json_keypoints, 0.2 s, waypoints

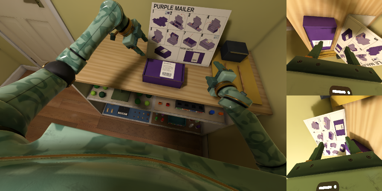R 542 -232 153, 94 11 -32, -33 1 -94, 70. L 613 115 178, 28 -51 -81, 94 -1 34, 70. Base. Camera 124 14 571, 47 10 -88, 21 -98 0
{"right": {"points": [429.6, -244.6, 191.7, 557.1, -232.3, 195.2, 527.8, -231.5, 110.4]}, "left": {"points": [578.7, 176.3, 275.7, 655.4, 114.8, 193.4, 570.3, 115.9, 163.0]}, "base": [0.0, 0.0, 0.000]}

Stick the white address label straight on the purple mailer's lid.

{"done": true}
